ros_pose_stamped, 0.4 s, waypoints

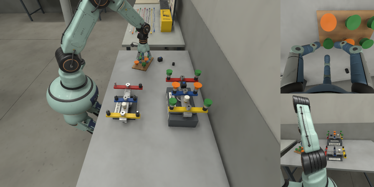R 382 287 80, 0 0 -100, 74 67 0, 43, tips 0 -30 146, 26 15 146, -26 15 147. Base. Camera 451 -675 723, -8 68 -73, 100 8 -3
pose: {position: {x: 0.3822, y: 0.2873, z: 0.0797}, orientation: {x: 0.405, y: 0.914, z: 0.002, w: 0.001}}
gripper: {position: 0.0432}
thumb: {thumb_x: 0.0000, thumb_y: -0.0296, thumb_z: 0.1465}
index: {index_x: 0.0255, index_y: 0.0148, index_z: 0.1464}
middle: {middle_x: -0.0259, middle_y: 0.0146, middle_z: 0.1465}
base: {forward: 0.0000, left: 0.0000, turn_left: 0.000}

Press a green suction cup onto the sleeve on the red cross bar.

pose: {position: {x: 0.3836, y: 0.2915, z: 0.0756}, orientation: {x: 0.405, y: 0.914, z: 0.005, w: 0.001}}
gripper: {position: 0.0430}
index: {index_x: 0.0256, index_y: 0.0149, index_z: 0.1464}
middle: {middle_x: -0.0253, middle_y: 0.0140, middle_z: 0.1464}
base: {forward: 0.0001, left: -0.0001, turn_left: 0.000}
